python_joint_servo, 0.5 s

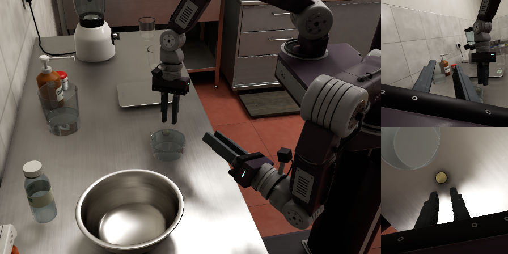R joints 9 56 93 26 30 89, 492 -196 42, 8 21 -97, 86 -50 -3, 23. L joints 35 73 113 87 100 -32, 442 139 210, 54 -83 17, -71 -55 -44, 34. Torso joints 799. Camera 671 862 786, -19 -79 -59, -98 21 2
right.servo_j([0.157, 0.984, 1.621, 0.455, 0.530, 1.550])
right.gripper.move(0.023)
left.servo_j([0.605, 1.267, 1.970, 1.526, 1.742, -0.558])
left.gripper.move(0.034)
torso.move(0.799)

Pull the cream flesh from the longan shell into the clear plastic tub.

right.servo_j([0.094, 0.985, 1.592, 0.294, 0.541, 1.787])
left.servo_j([0.606, 1.268, 1.968, 1.525, 1.742, -0.556])
